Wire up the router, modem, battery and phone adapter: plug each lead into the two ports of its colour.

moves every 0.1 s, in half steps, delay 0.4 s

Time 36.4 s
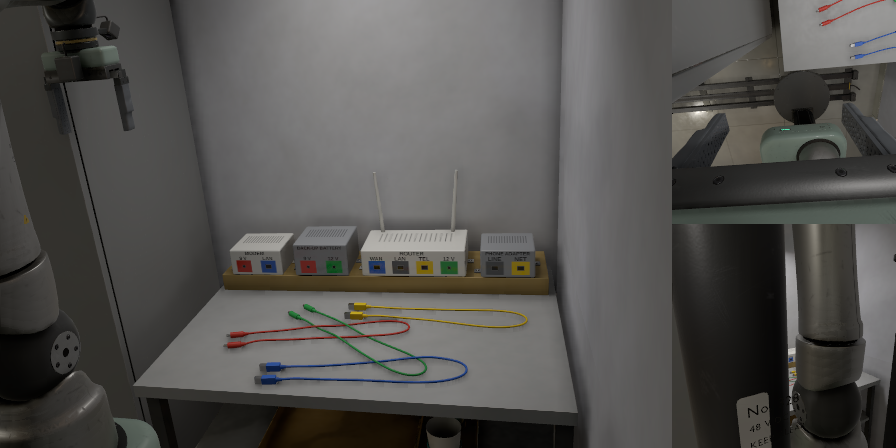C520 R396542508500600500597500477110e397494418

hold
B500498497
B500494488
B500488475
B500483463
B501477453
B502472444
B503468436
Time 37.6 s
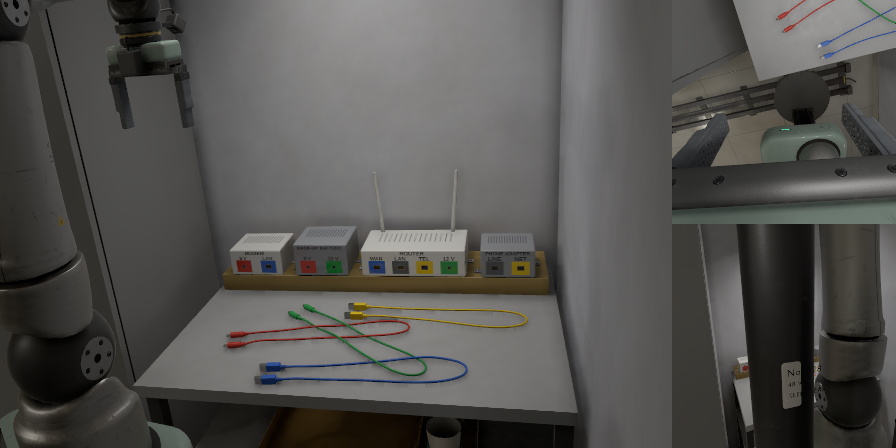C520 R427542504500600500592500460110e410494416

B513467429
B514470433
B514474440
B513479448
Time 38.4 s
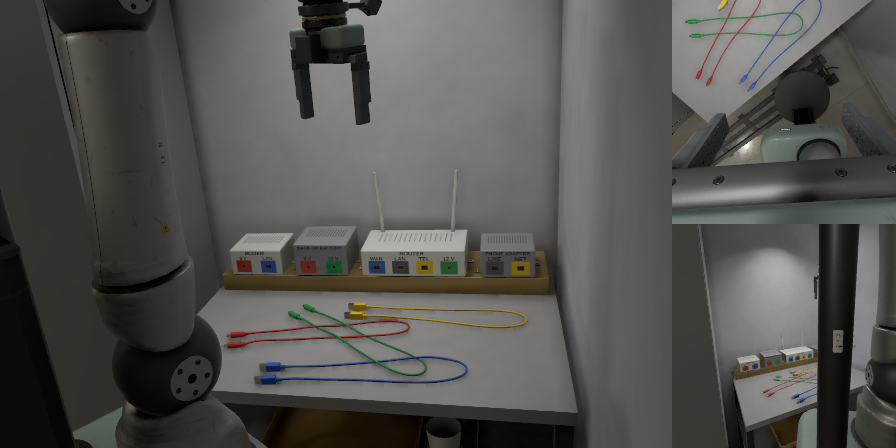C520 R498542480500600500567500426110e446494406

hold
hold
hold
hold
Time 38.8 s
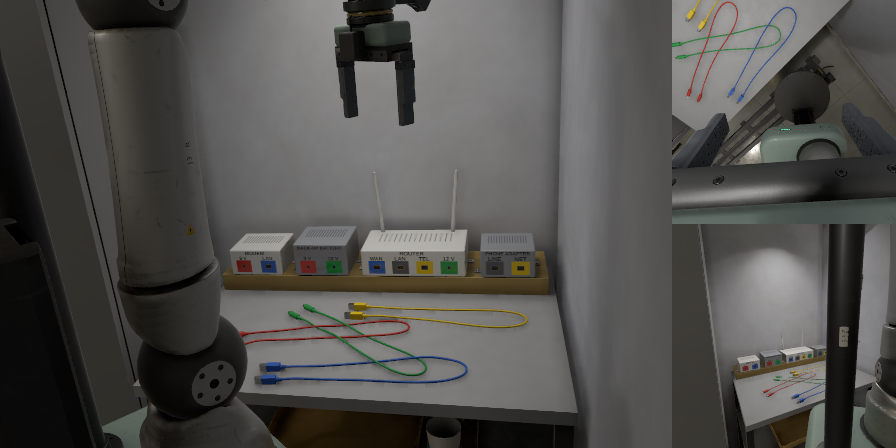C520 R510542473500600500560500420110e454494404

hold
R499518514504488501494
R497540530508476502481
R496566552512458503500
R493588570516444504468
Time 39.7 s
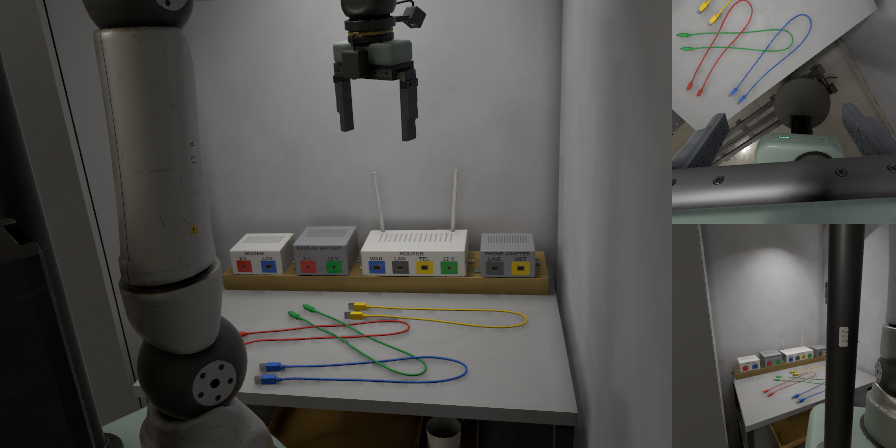C520 R510550480498600505574505433110e456494405

R491600578520436503500
R489600578522436503491
R490600576522436503500
R492598576520436503492
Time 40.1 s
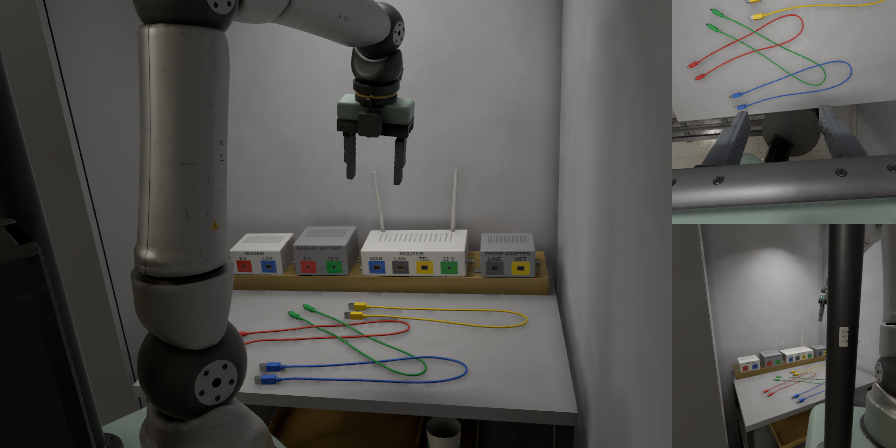C520 R508573497490598516596514478067e466496414

R491598578519436505500
R490600576519434505494
R490600574520434503500
R490600574522436503496
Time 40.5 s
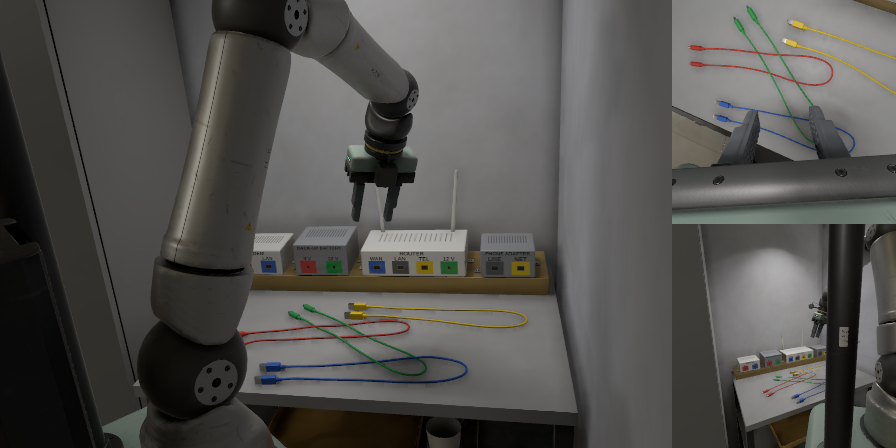C520 R505595514477595522595516528048e482503427

R490600574519438505500
R494594568517440504500
R494572552516454502500
R496548534512470501500
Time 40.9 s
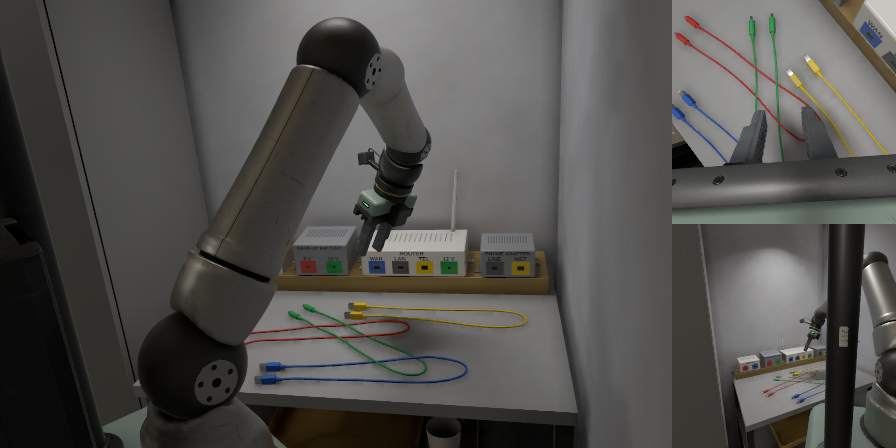C520 R503617531463591520568512572034e501520444

R498522516506486501500
R501508506502496500497
R500500500
hold
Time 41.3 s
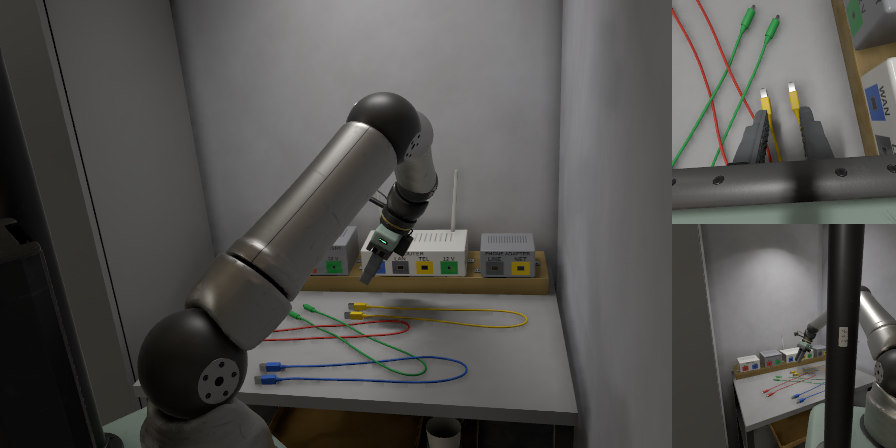C520 R501637545452587513530502595030e512544459

hold
hold
R495516503
R488534505
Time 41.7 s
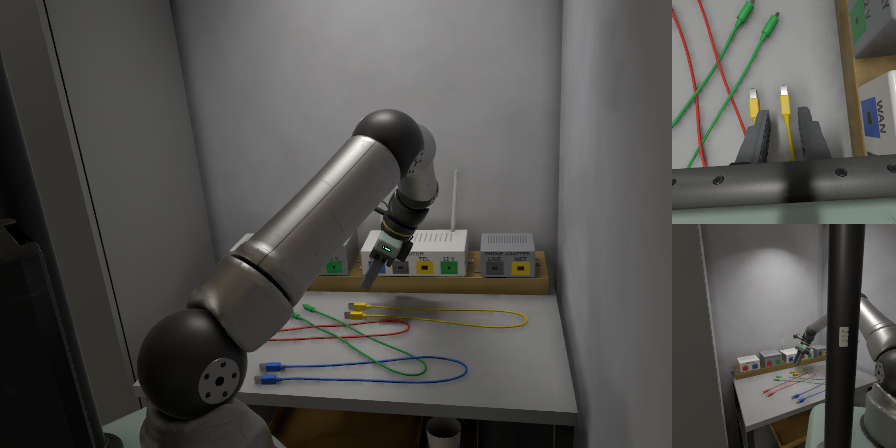C520 R501640548451586512524500597027e512549461

R482550506498498500500
R483554504
R489546503
R496528501
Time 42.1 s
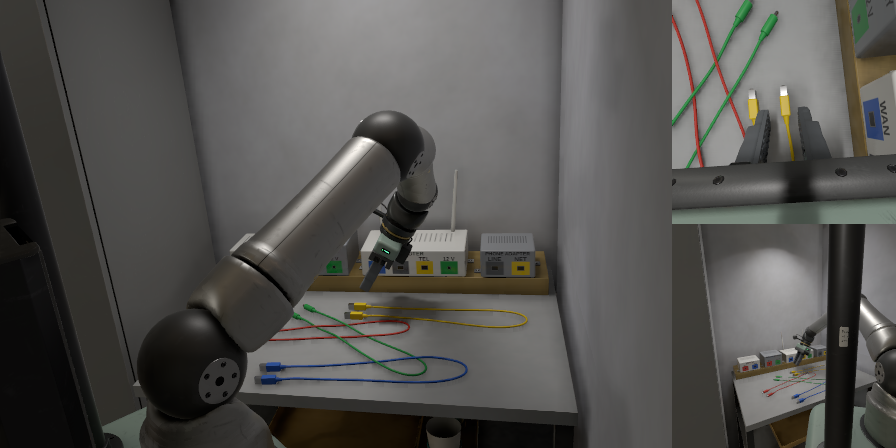C520 R500642548451586512524500597027e512549462

R500512502
hold
R500500500
R500500498500500500474
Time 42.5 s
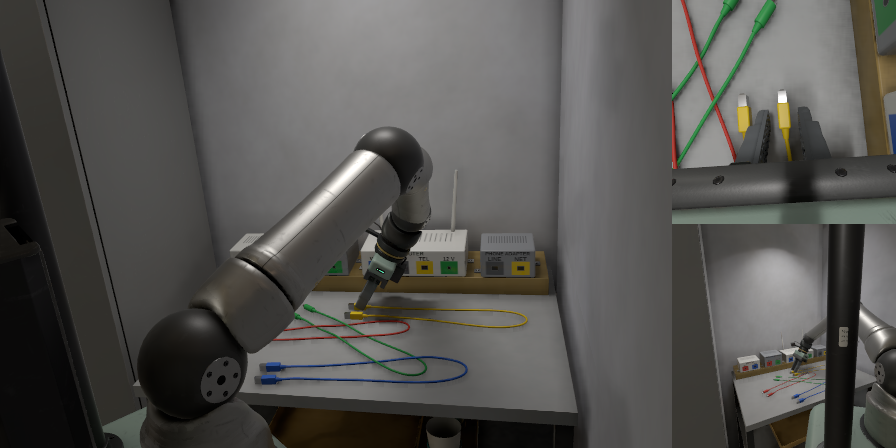C520 R497653549451587511523501597027e512555465

hold
R500500500
hold
hold
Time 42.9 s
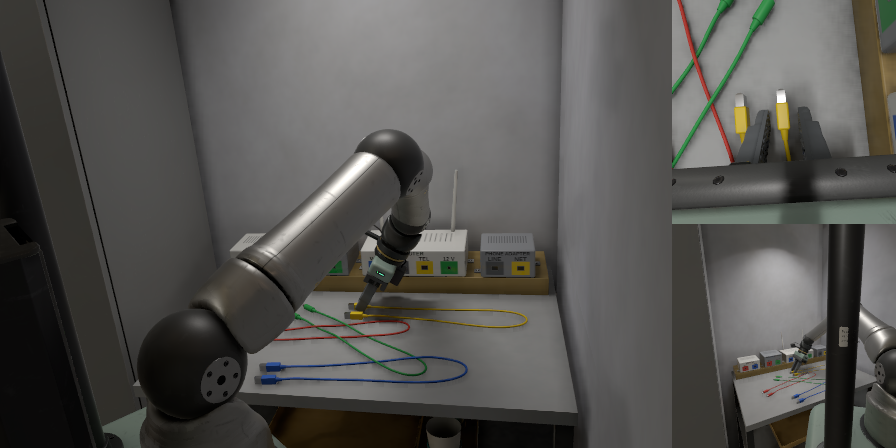C520 R497654549451587511523500597027e512556466

hold
R502488500
R506476499505502497500
R525466498513510491500
R546462497520520484500
R571468497531530475500
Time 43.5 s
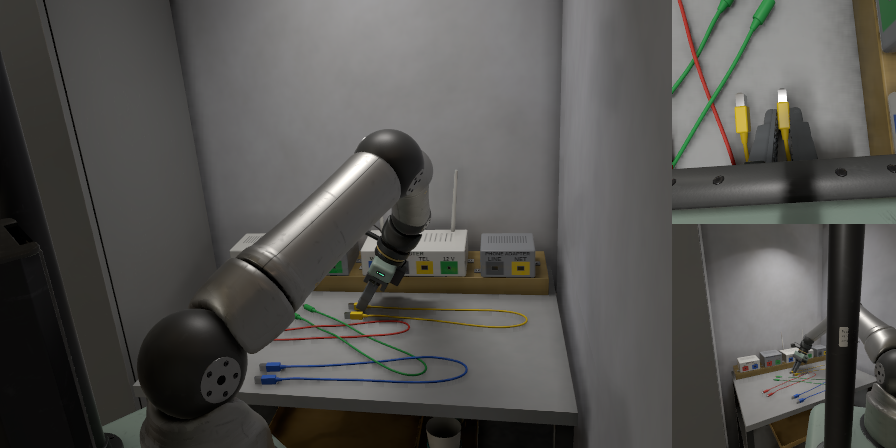C520 R497654549451587511523500597011e512556466

R590478493539538466500
R599482489540542462500
R603482490539544460500
R603482490537546458500
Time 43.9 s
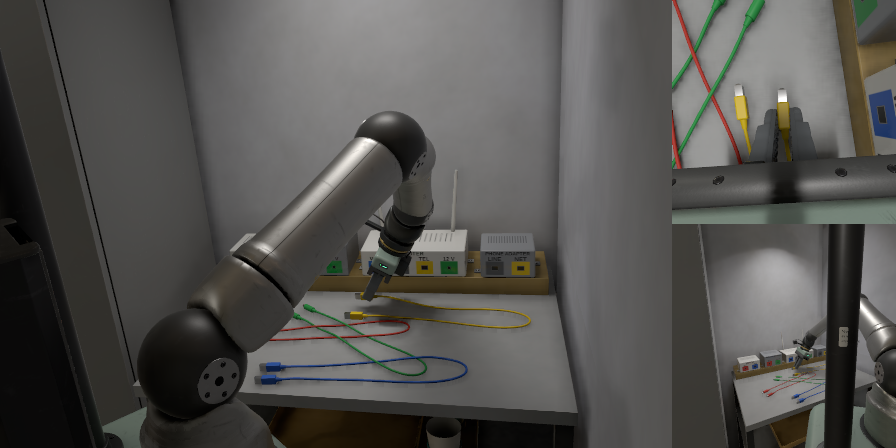C520 R503647549459588523530490595011e513547460

R602484488535546457500
R600484485531548456500e450484535
R601482483529550456500e451500550
R602484479525550455500e454518563
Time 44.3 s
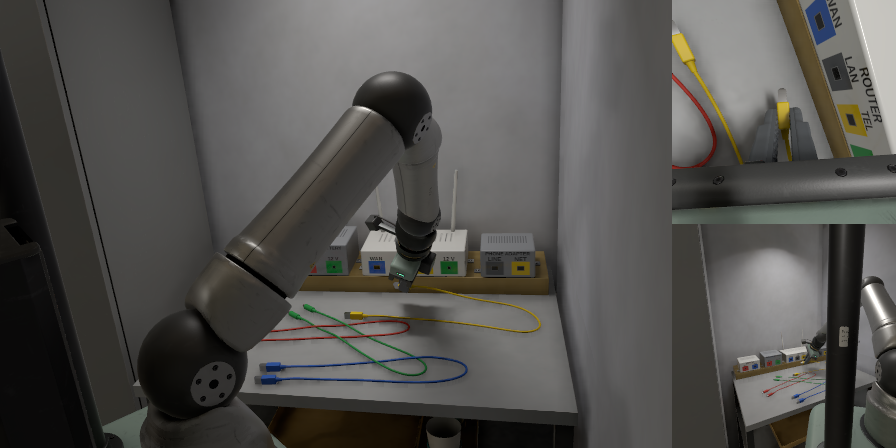C520 R524643547495583556549453573011e513534448

R598486478523552454500e463536567
R594486478521554456500
R588490478519552457500
R574498485514546458500
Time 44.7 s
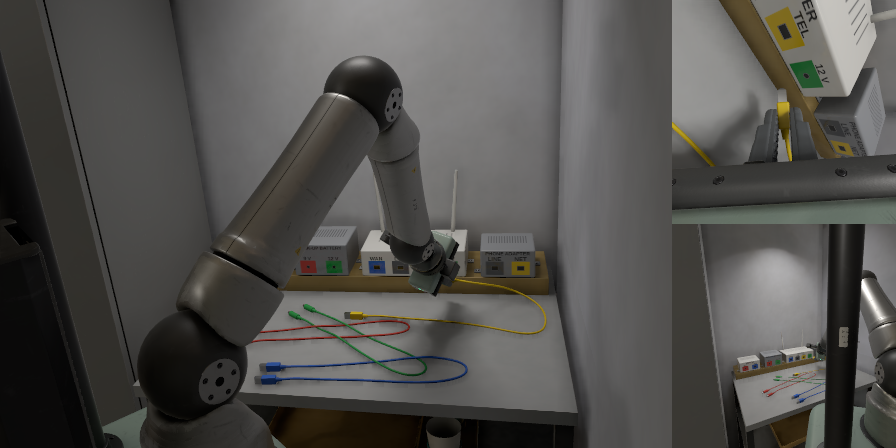C520 R546639543542561567549422539011e504530453

R559506496509540461500
R546514507506530466500
R531520516504520474500
R516520518500510482500
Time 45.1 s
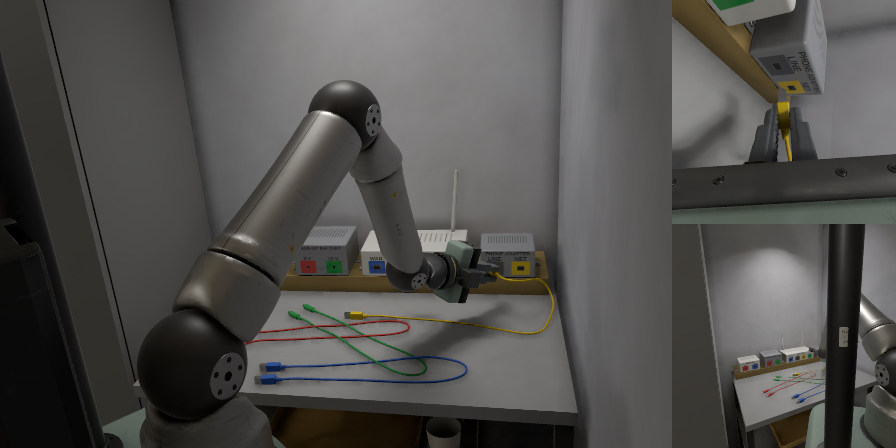C520 R567635538581530551529405509011e498540467

R506514516499504487500
R502508509
hold
hold
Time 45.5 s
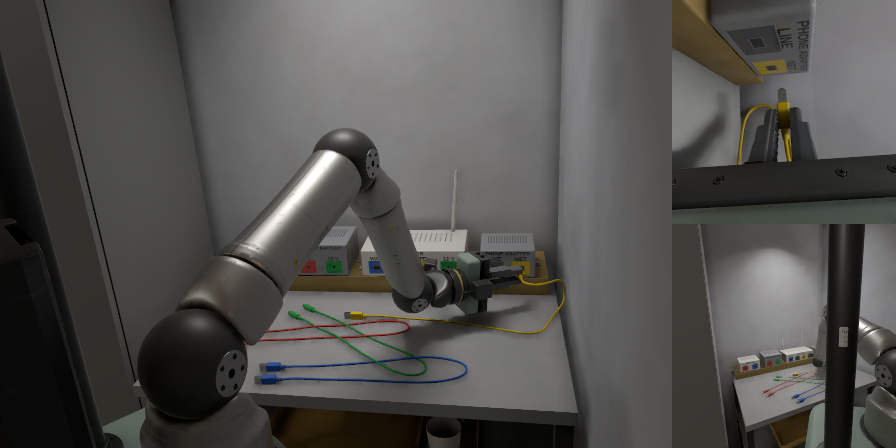C520 R578638538595505531505400500011e497559478

R500500502
R499500506
R500500510500498500500
R502500511
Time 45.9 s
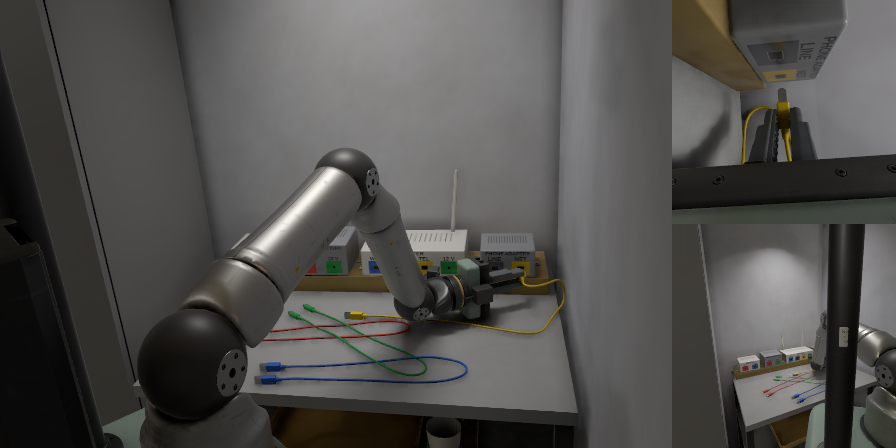C520 R579640540596500529500400500011e497565480

R502500511
R502500511
R502500511
R502500511
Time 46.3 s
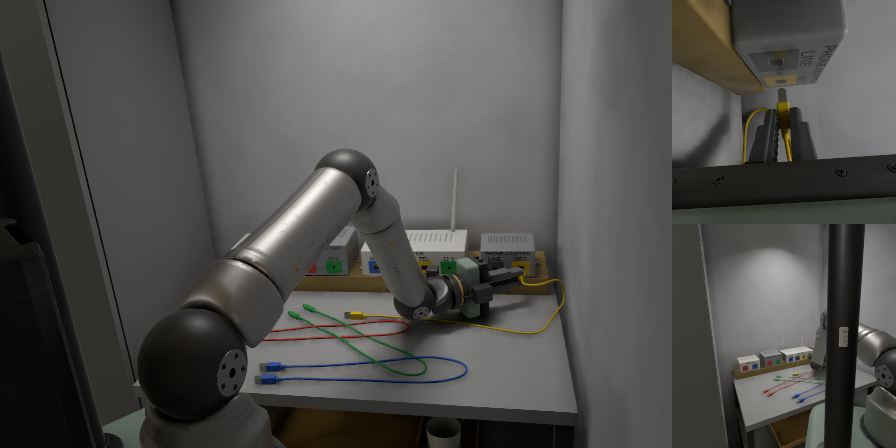C520 R579640542596500530500400500011e497565480

R502500511500498500500
R503500511
R503500513
R503500513
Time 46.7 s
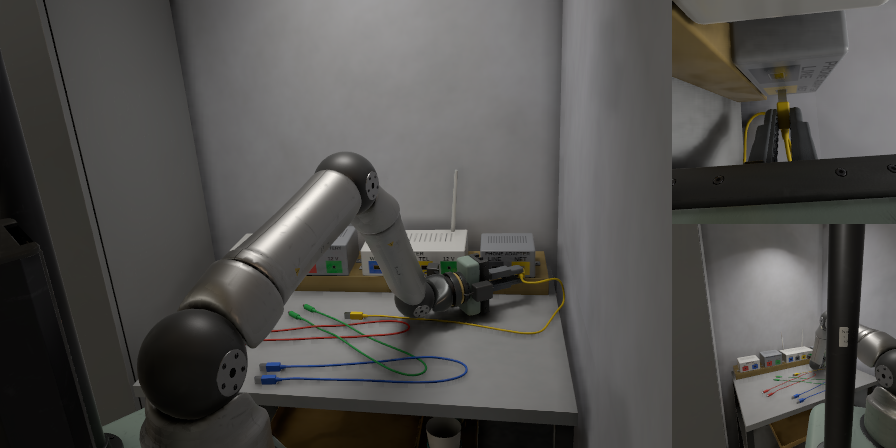C520 R580640544596500530500400500011e497566481

R504500517
R504500519
R505500520
hold
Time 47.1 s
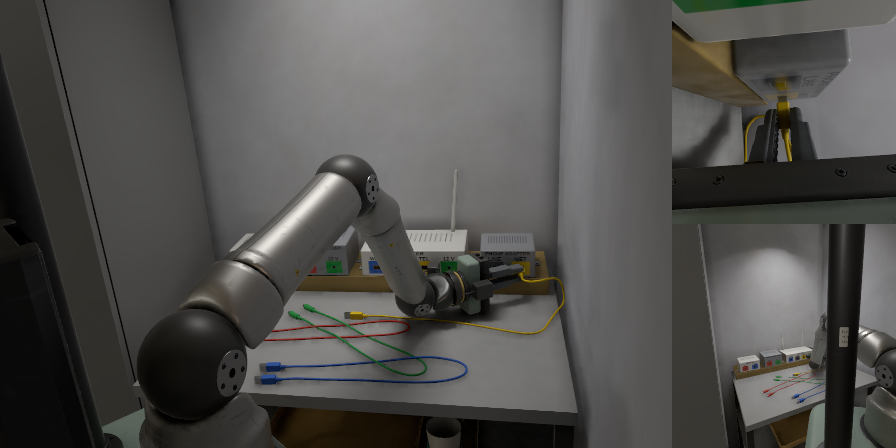C520 R580640545596500530500400500011e497568481

R504500515
hold
hold
R502500509
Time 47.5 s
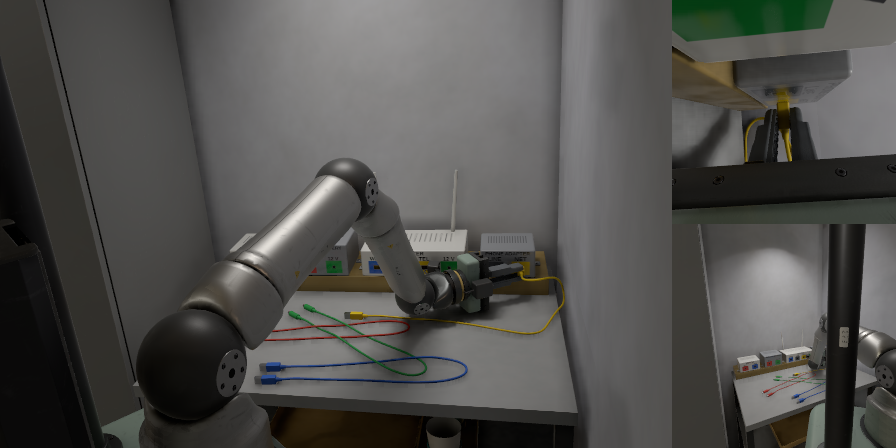C520 R580640547596500529500400500011e496569481

R500500502500498500513
hold
hold
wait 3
R493498496
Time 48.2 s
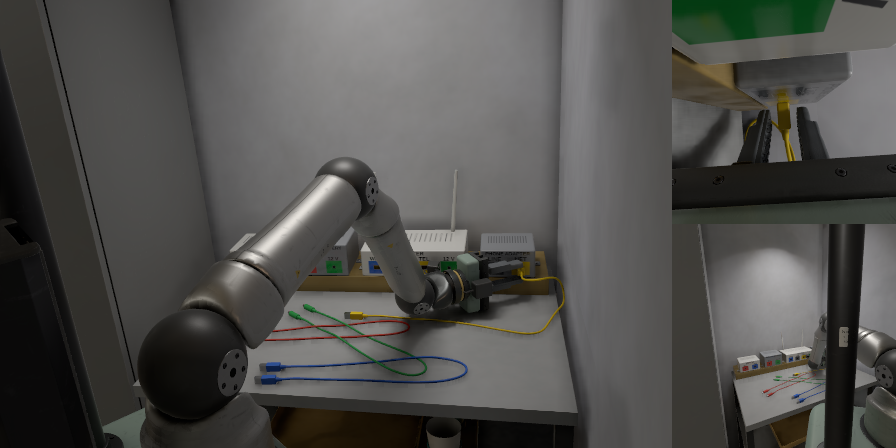C520 R580640547596500529500400500024e496569481

R484496490500500502500
R475492484501500506500
R469486476503500513500e500446484
R469474476504496528500
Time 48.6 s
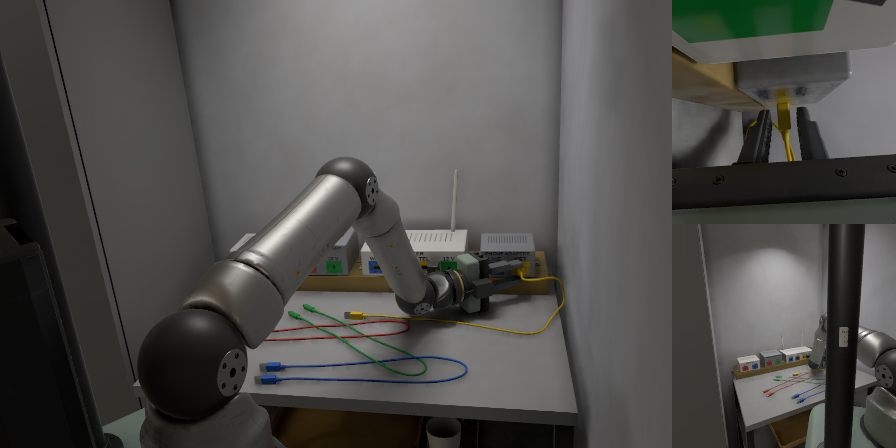C520 R580640547595500530500400500024e496569481

R471468476501492539500
R461474482497484547500
R446486493492474550500
R432500500486464550500
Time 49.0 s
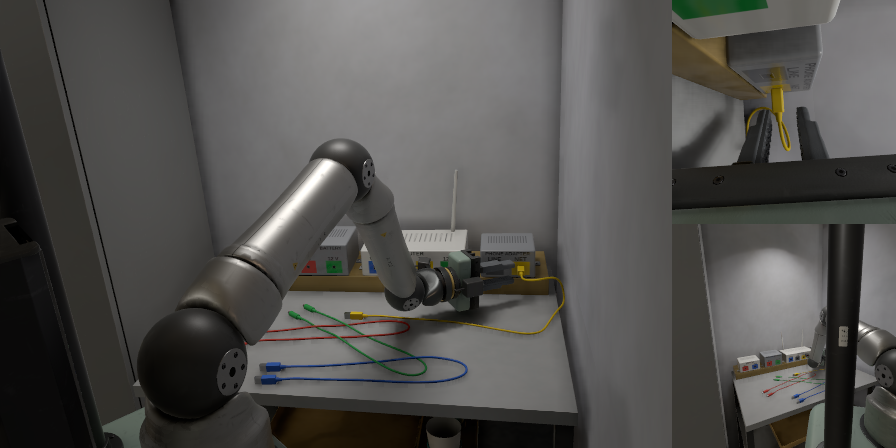C520 R574637543595507530508400499024e495561480

R420512505481458551497
R414516508479454551500
R410516507478452548500
R406516504476452548500
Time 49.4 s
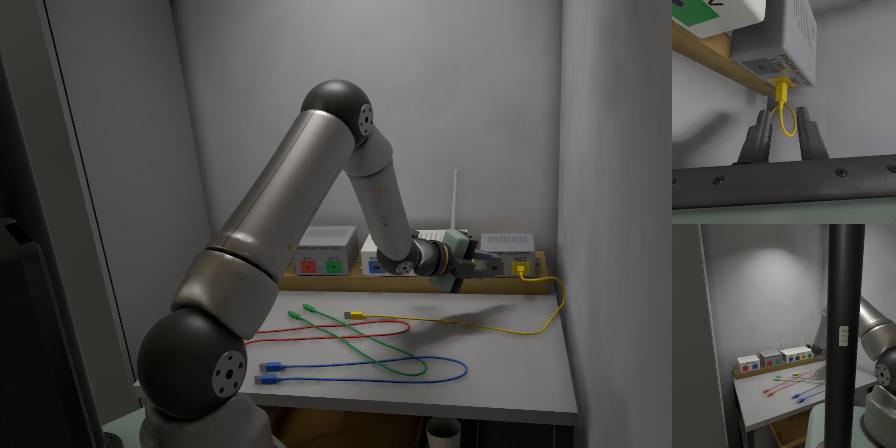C520 R564632540581540543541409507024e496538467

R405514502477450546500
R405512502475448545500
R405510500473448543500e490508514
R402510499474448541500e496520524
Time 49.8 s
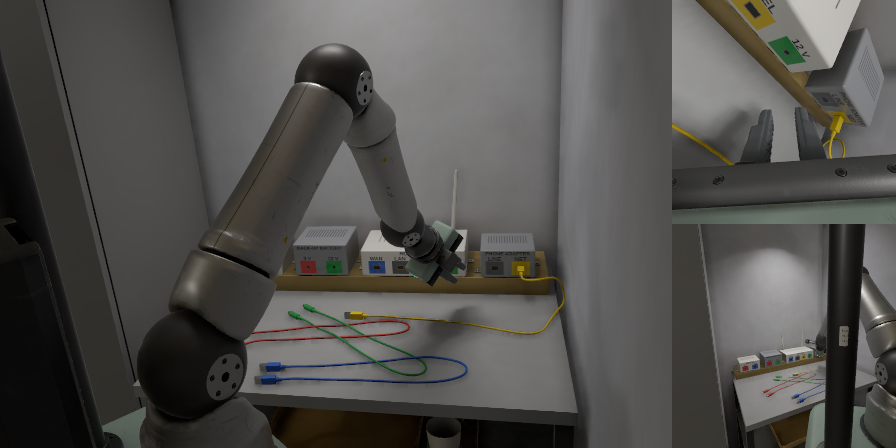C520 R544636541542572555563433539021e496525455

R404508495474448541500e507532531
R407508492474446539500e512542536
R411508493475448535500
R434504494479460526500
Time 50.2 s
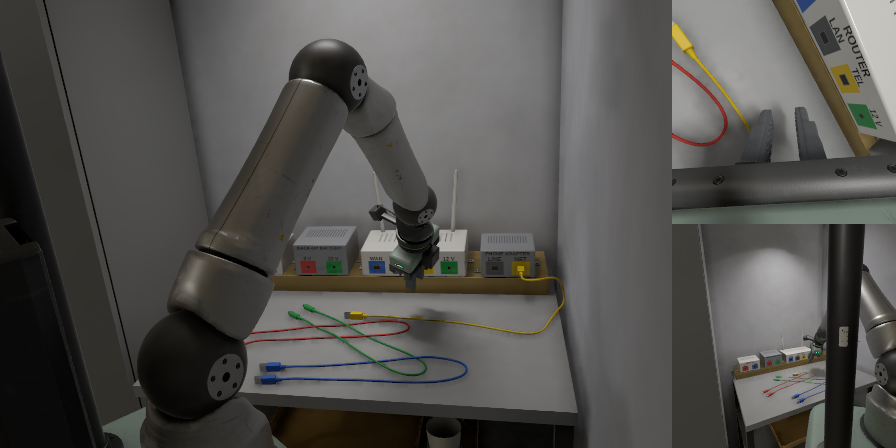C520 R523638540495588546559465573021e495524454

R458502496486474517500
R480500497494488509500
R494502499
hold
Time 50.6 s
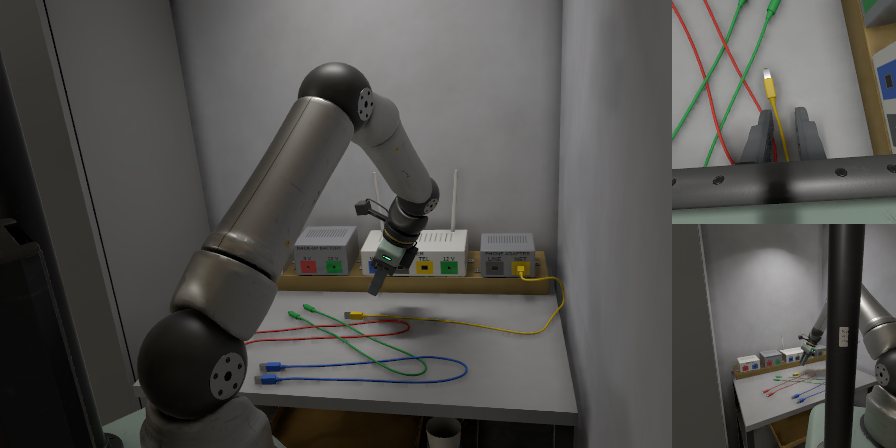C520 R503639539457588519531494595021e496532462

hold
hold
hold
R493518502
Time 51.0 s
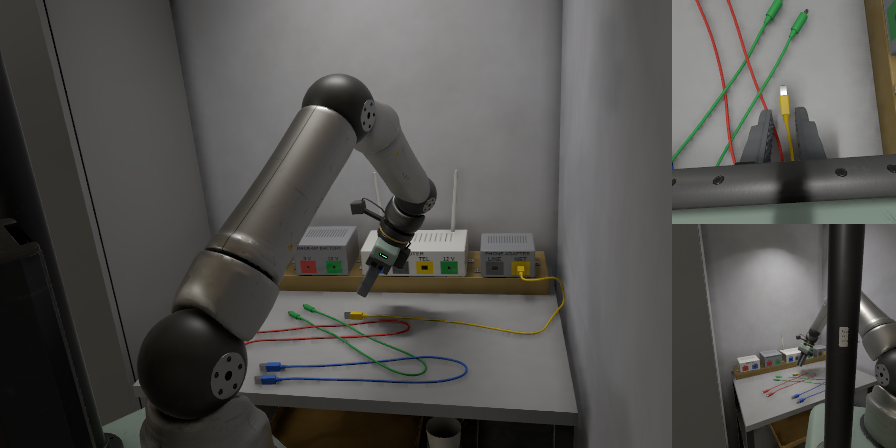C520 R499640538451586512523500597021e497536465

R486536505
R482550506500498500500
R483556504
R487546503
R494528501
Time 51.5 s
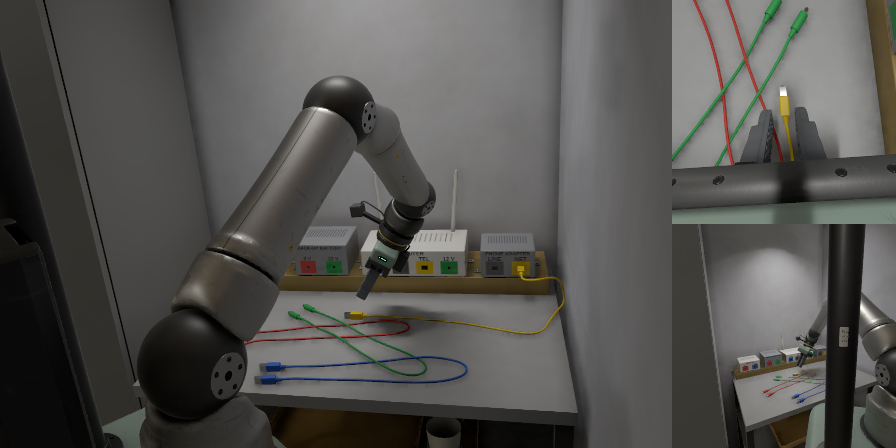C520 R498642538451586512524500597021e497537465

R498512500
hold
hold
R502500500500500500479
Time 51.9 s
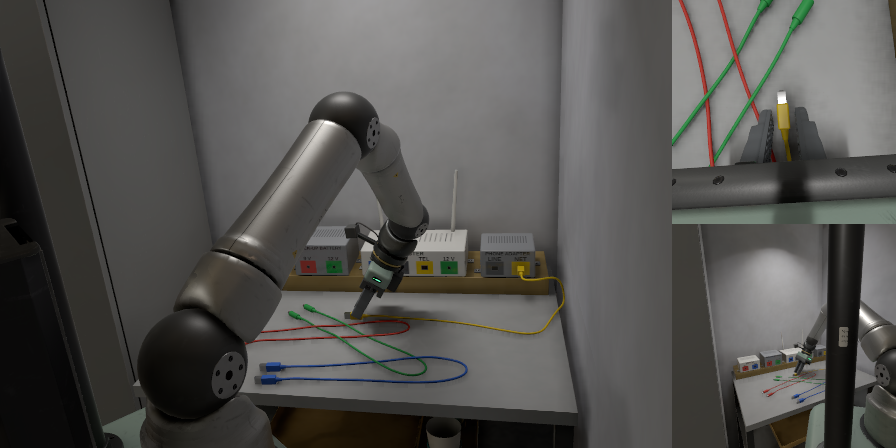C520 R495653539451586511523500597021e498542469

hold
R500500500
hold
hold
hold
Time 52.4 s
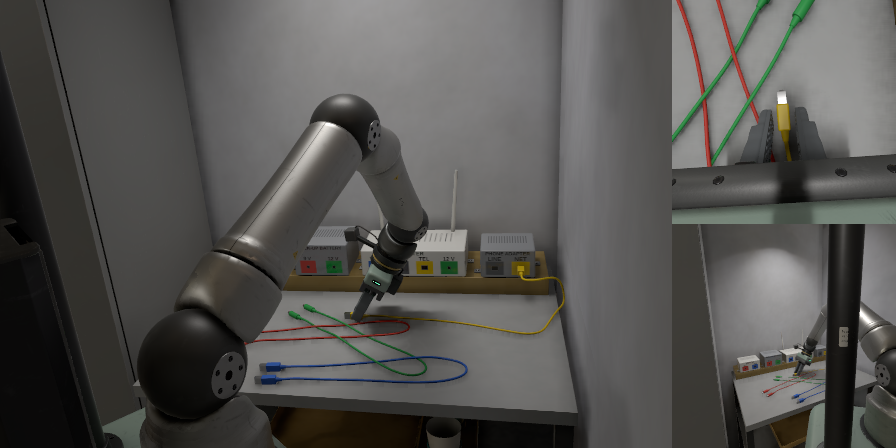C520 R495654539451586511523500597019e498543469

R500488500500500498500
R502476500503502497500
R509468504509510490500
R518466509513520481500
R528470513522530470500
R537480515528538460500
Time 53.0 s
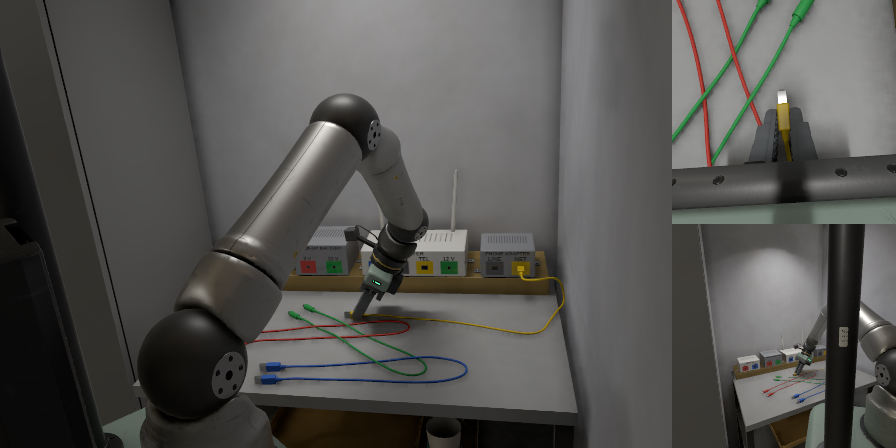C520 R495653539452587511523500597011e498543469

R544484515531542456500
R546484515532544454500
R546484513530546452500
R545484511530546452500e456488512
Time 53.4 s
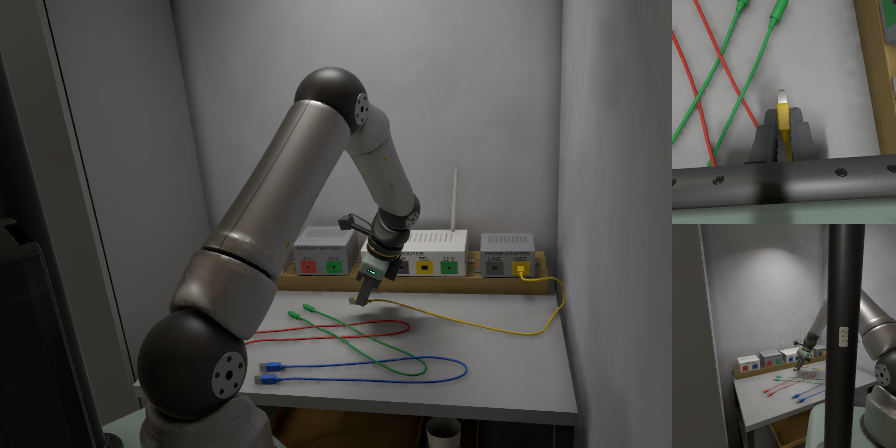C520 R499646541467590527535485592011e494532463

R545484509530546452500e458506527
R548484507530546452500e455520543
R544484506528546453500e452536554
R542484504528548453500e454552563
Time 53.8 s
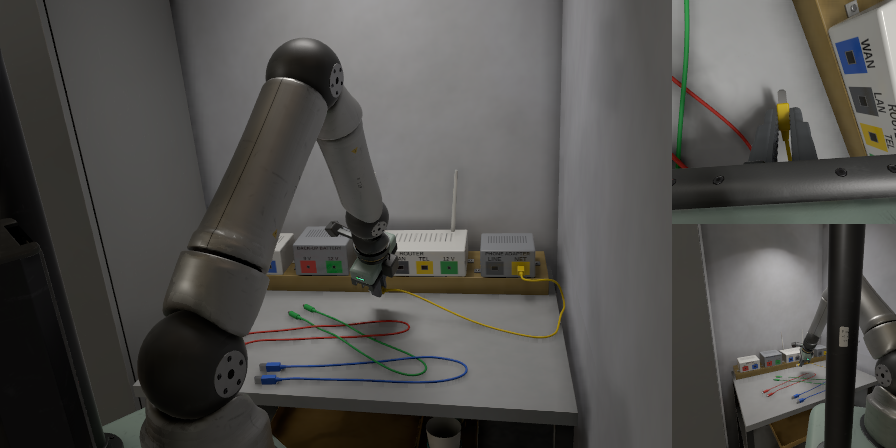C520 R509642544512584552552450569011e486522459

R540486504528546451500
R538490503526544453500
R534498506521538458500
R526504512516530461500
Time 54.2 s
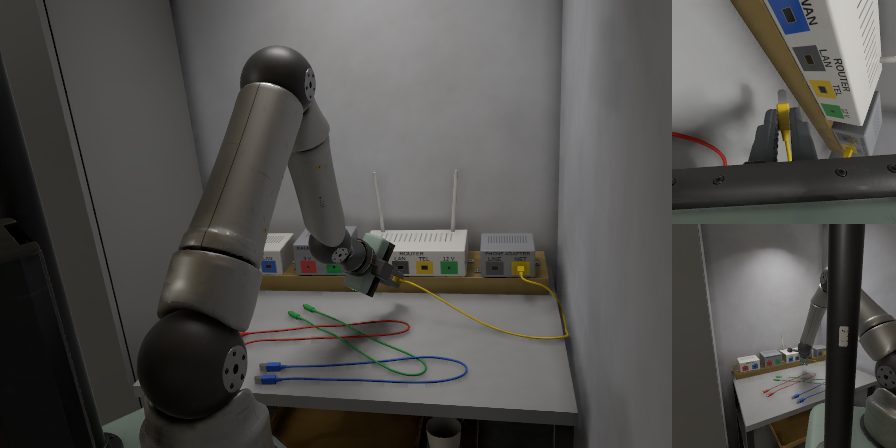C520 R519638546558559557547420537011e476526467

R520512519510522465500
R515518522507516471500
R510518519503508480500
R503514515500502490500
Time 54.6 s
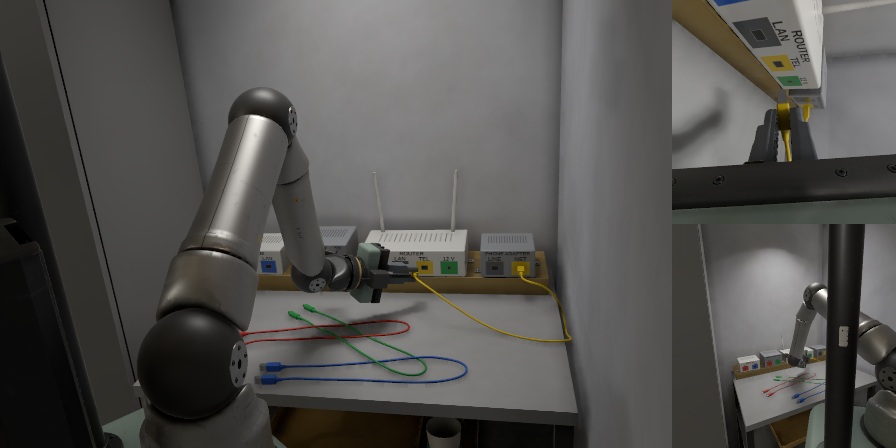C520 R527636547588524540523403508011e468542481

R500506508499500496500
R501504502
hold
R500500500
